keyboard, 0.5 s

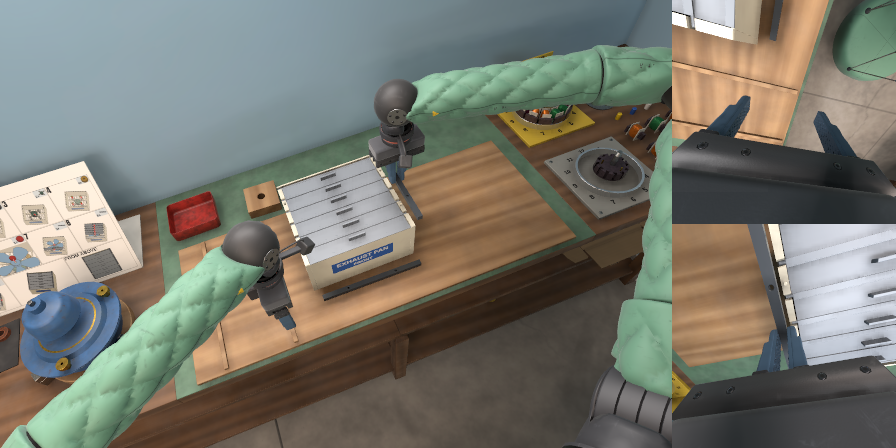R 59 714 637, 0 100 0, -94 0 -34, 11. L -192 730 340, 1 100 1, 34 1 -94, 90. Base. Camera 879, -9 81 58, 99 11 0

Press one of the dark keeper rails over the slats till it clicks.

R> a6 f1 s3 x11
